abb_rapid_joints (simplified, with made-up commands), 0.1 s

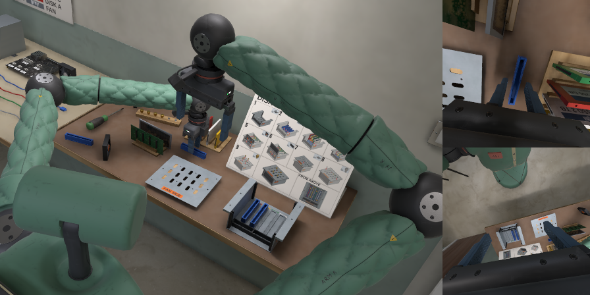R joints 132 29 -75 112 -41 105 -85, 425 3 484, 0 0 -100, 0 100 0, 110. L joints 103 47 -104 96 98 -85 -39, 829 274 32, 0 0 -100, 100 6 0, 36. Torso joints 505. Base. Camera -243 -411 1034, 70 37 -61, 55 -82 13
T_ROB_R: MoveAbsJ [132.1,29.2,-74.7,111.8,-41.1,105.0,-85.3], v10, fine, tool0;
T_ROB_R: g_MoveTo 110.0;
T_ROB_L: MoveAbsJ [103.2,47.2,-103.9,96.1,98.0,-84.6,-39.0], v10, fine, tool0;
T_ROB_L: g_MoveTo 35.6;
Set_torso [505.2];
Set_base [0.0,0.0,0.0];

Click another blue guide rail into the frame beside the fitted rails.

T_ROB_L: MoveAbsJ [102.4,47.2,-104.0,96.3,97.3,-83.9,-38.8], v100, fine, tool0;
